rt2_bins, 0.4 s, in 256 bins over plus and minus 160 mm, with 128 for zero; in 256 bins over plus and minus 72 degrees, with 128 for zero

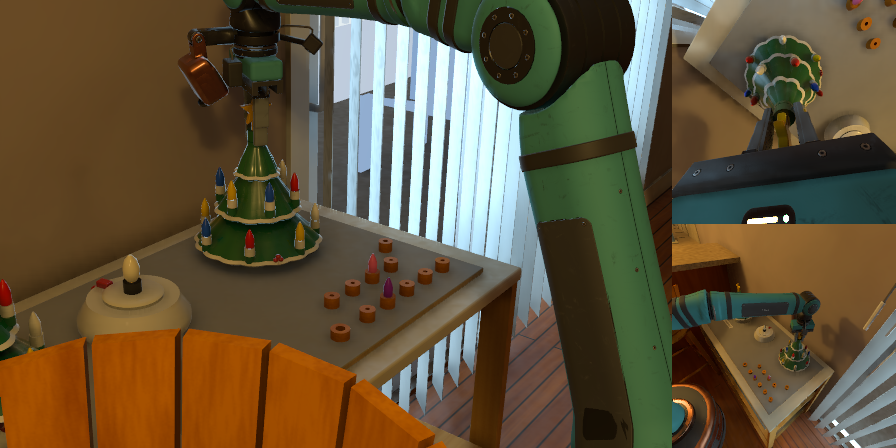R 842 -23 195, 0 0 -100, -97 24 0, 28. Camera -260 656 613, 73 -55 -40, -59 -80 2

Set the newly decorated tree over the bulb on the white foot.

0 126 133 147 128 128 119 214
